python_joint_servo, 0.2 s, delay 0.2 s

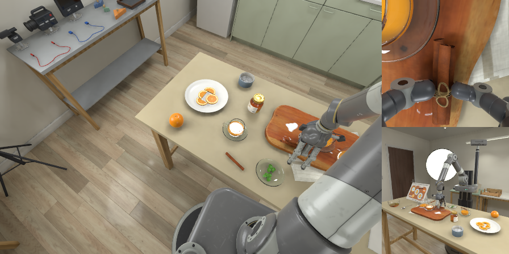R joints 14 38 2 111 -12 36 157, 554 -102 45, 0 0 -100, -100 -9 0, 18, tips 0 -24 158, 30 95 176, 0 17 161, -30 95 176. Torso joints 895. Base. Head 28 60. Camera 0 189 827, 45 24 -86, 47 -88 0
arm.servo_j([0.240, 0.666, 0.042, 1.941, -0.209, 0.623, 2.733])
arm.gripper.move(0.018)
arm.move_thumb(0.000, -0.024, 0.158)
arm.move_index(0.030, 0.095, 0.176)
arm.move_middle(0.000, 0.017, 0.161)
arm.move_ring(-0.030, 0.095, 0.176)
torso.move(0.895)
base.move(0.000, 0.000, 0.000)
head.move(0.486, 1.041)

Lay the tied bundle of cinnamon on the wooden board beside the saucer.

arm.servo_j([0.200, 0.692, -0.005, 1.946, -0.141, 0.575, 2.702])
arm.gripper.move(0.003)
arm.move_thumb(0.000, -0.019, 0.156)
arm.move_middle(0.000, 0.008, 0.157)
head.move(0.483, 1.040)
